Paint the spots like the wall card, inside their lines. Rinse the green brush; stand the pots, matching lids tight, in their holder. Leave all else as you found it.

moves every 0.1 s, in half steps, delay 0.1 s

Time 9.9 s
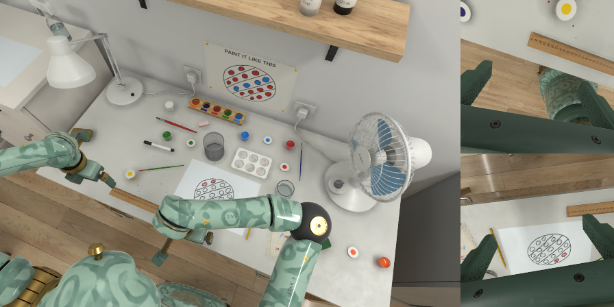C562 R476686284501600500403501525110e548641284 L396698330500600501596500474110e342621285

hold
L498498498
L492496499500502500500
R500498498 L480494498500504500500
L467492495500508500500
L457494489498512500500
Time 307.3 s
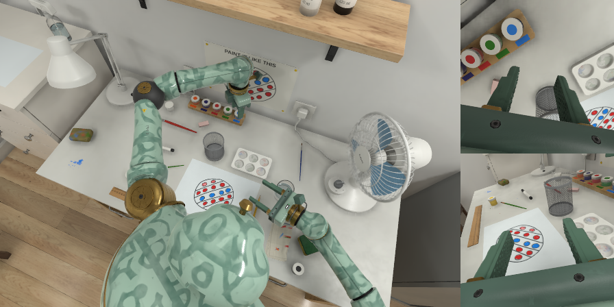C562 R525705325422517560561500580064e598688226 L511700402501600501539501408046e442650378

L500500496
hold
hold
hold
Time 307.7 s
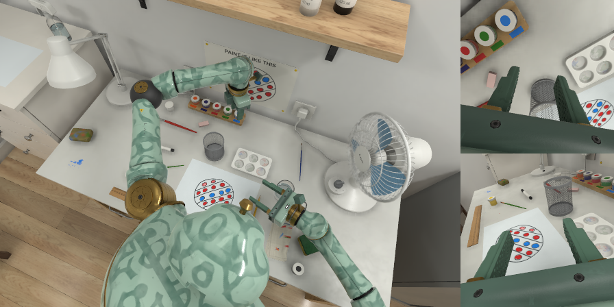C562 R525705325422517560561500580064e598688226 L511698399500600500539500408046e441650378

hold
hold
hold
hold
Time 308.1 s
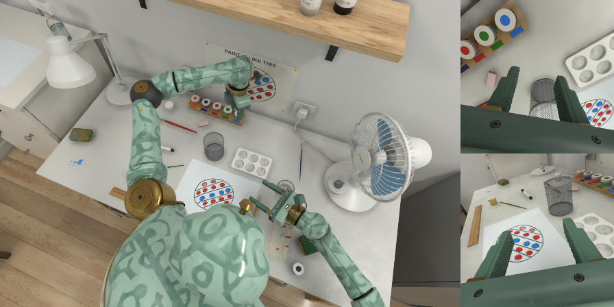C562 R525705325422517560561500580064e598688226 L511698399500600500539500408046e441650378

hold
hold
hold
hold
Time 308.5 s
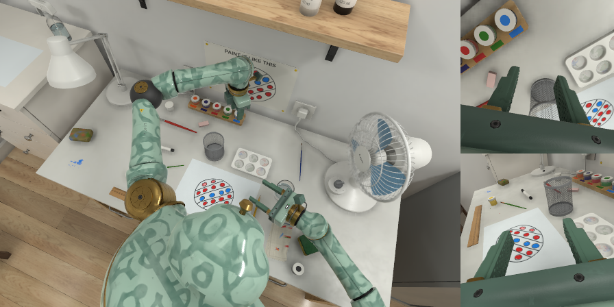C562 R525705325422517560561500580064e598688226 L511698399500600500539500408046e441650378

hold
hold
hold
hold
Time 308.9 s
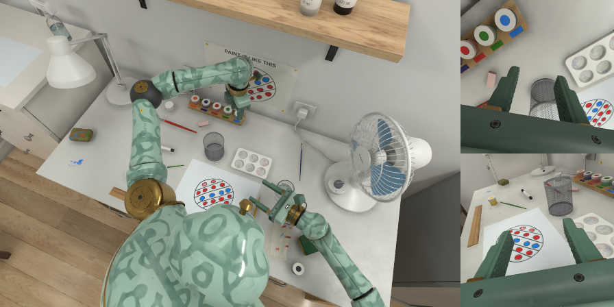C562 R525705325422517560561500580064e598688226 L511698399500600500539500408046e441650378

hold
hold
hold
hold
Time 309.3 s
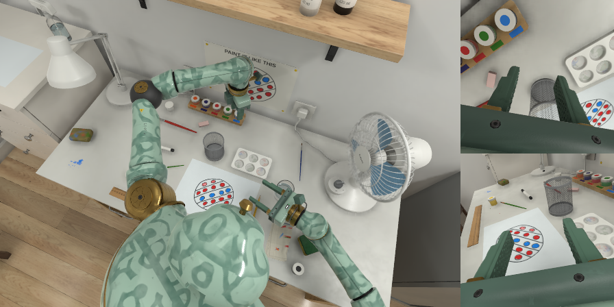C562 R525705325422517560561500580064e598688226 L511698399500600500539500408046e441650378

hold
hold
hold
hold
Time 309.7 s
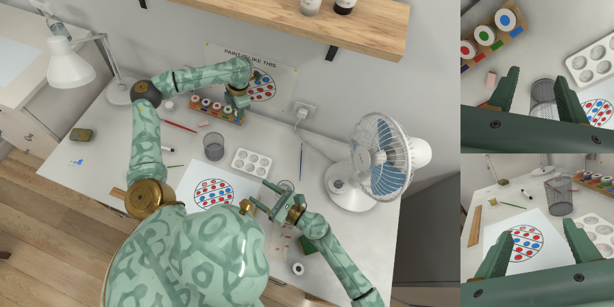C562 R525705325422517560561500580064e598688226 L511698399500600500539500408046e441650378

hold
hold
hold
hold
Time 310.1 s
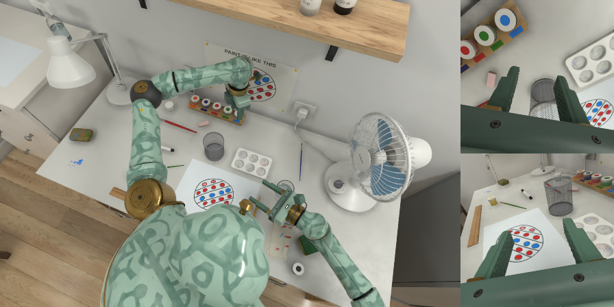C562 R525705325422517560561500580064e598688226 L511698399500600500539500408046e441650378

hold
hold
hold
hold
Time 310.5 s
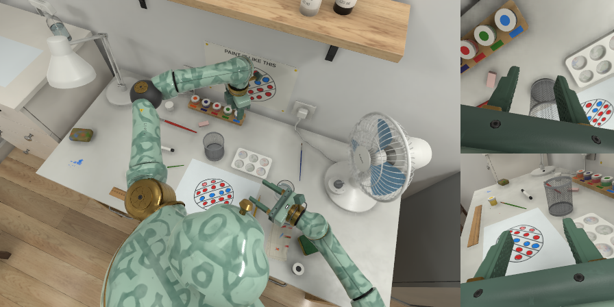C562 R525705325422517560561500580064e598688226 L511698399500600500539500408046e441650378

hold
hold
hold
hold
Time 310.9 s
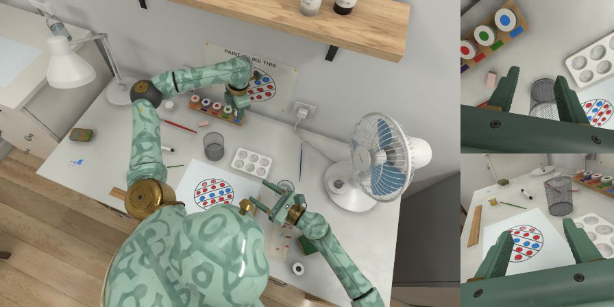C562 R525705325422517560561500580064e598688226 L511698399500600500539500408046e441650378

done
